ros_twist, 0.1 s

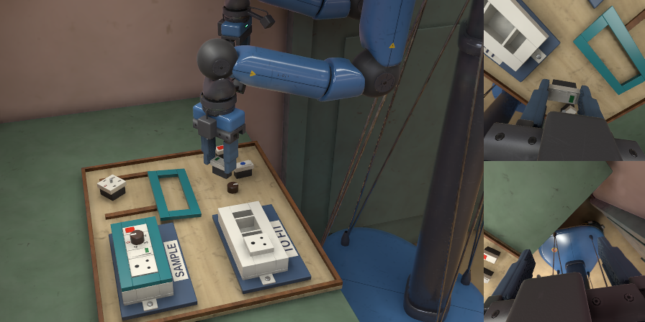R 461 -4 157, 0 0 -100, 0 -100 0, 94. L 355 388 124, 1 -1 -100, 95 -30 1, 44. Base. Camera -25 1311 775, 28 -79 -55, -94 -34 0

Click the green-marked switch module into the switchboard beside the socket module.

right_twist: {linear: {x: 0.000, y: 0.000, z: 0.000}, angular: {x: 0.00, y: 0.00, z: 0.00}}
right_gripper: {position: 0.094}
left_twist: {linear: {x: -0.098, y: 0.103, z: 0.001}, angular: {x: -0.03, y: -0.02, z: -1.88}}
left_gripper: {position: 0.034}
cmd_vel: {linear: {x: 0.000, y: 0.000}, angular: {z: 0.00}}
